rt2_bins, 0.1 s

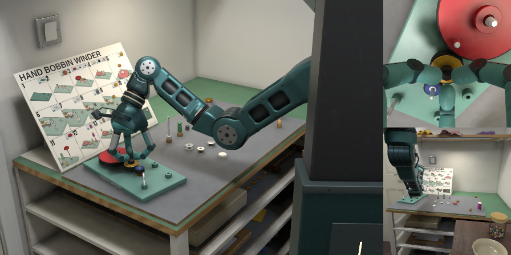R 200 507 59, 0 3 -100, 75 -66 -2, 13, tips 0 -15 136, 13 7 136, -13 7 135. Base. Camera -954 266 664, 91 6 -40, 6 -100 -2

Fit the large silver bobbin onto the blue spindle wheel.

0 128 127 129 128 128 128 226 128 128 128 128 128 128 128 128 128 128 128 128
